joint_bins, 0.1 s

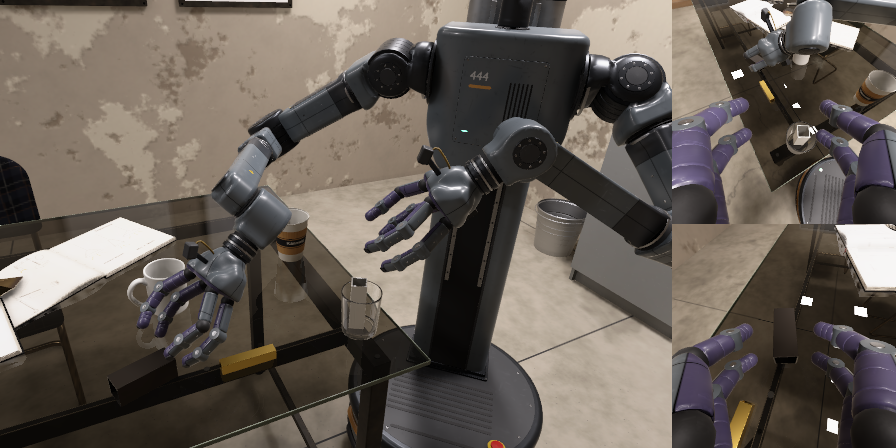R joints -10 57 2 115 -164 61 -34, 648 -464 824, 70 -37 -61, -47 -89 0, 77, tips 22 -48 176, 22 47 176, -22 48 176, -22 -47 176. L joints 37 34 -56 139 51 -69 97, 462 -150 989, 20 -74 -64, -97 -26 0, 90, tips 22 54 176, 22 -55 176, -22 -54 176, -22 55 176. Torso joints 592. Camera 1164 -15 1381, -85 -26 -46, -31 95 4

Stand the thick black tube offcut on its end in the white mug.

136 134 115 122 128 123 135 106 128 129 128 128 128 128 128 128 128 128 128 128 128 128 128 128 128 128 128 152 128 128 128 128 128 128 128 128 128 128 128 128 128
